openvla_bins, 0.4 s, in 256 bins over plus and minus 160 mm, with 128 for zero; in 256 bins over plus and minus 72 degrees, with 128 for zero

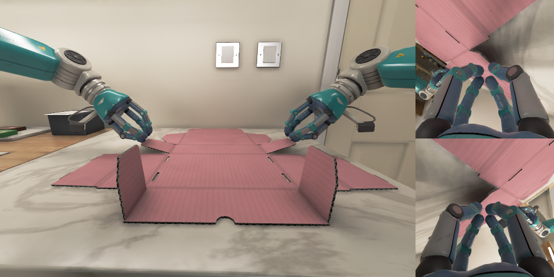R 206 -13 430, -73 65 20, -68 -71 -16, 11, tips 0 -14 124, 11 0 124, 0 10 123, -11 0 124. L -157 -14 438, 73 66 18, -69 70 19, 13, tips 0 16 126, 11 0 123, 0 -11 123, -10 0 123. Base. Head 6 15. Camera 145, 0 -97 -26

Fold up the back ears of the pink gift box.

128 127 128 128 128 128 1 128 129 127 128 128 127 128 128 128 128 128 127 127 128 128 128 128 128 0 128 126 126 128 128 128 128 128 128 128 128 128 128 128 128 128 128
